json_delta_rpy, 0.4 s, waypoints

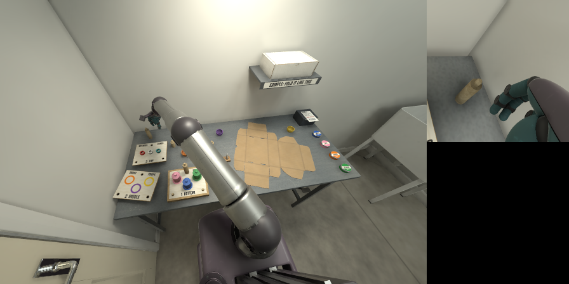R 726 386 146, 0 0 -100, 76 65 0, 39, tips 15 20 125, 24 74 125, 6 74 126, -10 41 65, -21 39 60. Base. Camera 19 144 786, 62 -11 -78, -17 -98 0

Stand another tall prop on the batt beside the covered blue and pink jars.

{"arm": {"position": {"x": 0.4, "y": -0.3, "z": -0.1}, "rotation": {"roll": -0.1, "pitch": 0.1, "yaw": 0.0}, "grip": 0.41, "thumb": {"thumb_x": 0.2, "thumb_y": -0.2, "thumb_z": 0.0}, "index": {"index_x": 0.0, "index_y": 0.8, "index_z": 0.0}, "middle": {"middle_x": 0.0, "middle_y": -0.2, "middle_z": -0.1}, "ring": {"ring_x": 0.0, "ring_y": 0.0, "ring_z": -0.6}, "little": {"little_x": 0.4, "little_y": 0.3, "little_z": 0.1}}, "base": {"forward": 12.4, "left": 77.5, "turn_left": 0.0}}
